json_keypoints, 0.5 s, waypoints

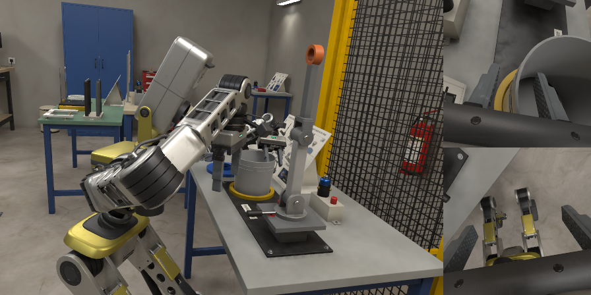R 320 -119 258, 0 0 -100, 0 -100 0, 110. L 325 447 136, 33 -68 -65, -86 -50 8, 45. Base. Camera 552 -816 538, -33 91 -27, 93 36 8
{"right": {"points": [319.8, -119.2, 377.6, 319.8, -53.9, 257.7, 319.7, -183.9, 257.4]}, "left": {"points": [285.4, 528.1, 214.1, 297.5, 430.3, 138.4, 353.3, 462.9, 132.9]}, "base": [0.0, 0.0, 0.000]}

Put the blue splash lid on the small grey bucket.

{"right": {"points": [319.7, -119.0, 377.6, 319.8, -53.8, 257.7, 319.7, -183.8, 257.5]}, "left": {"points": [264.2, 553.0, 249.3, 278.5, 455.6, 173.4, 333.5, 489.6, 167.9]}, "base": [-0.2, 0.0, 0.000]}
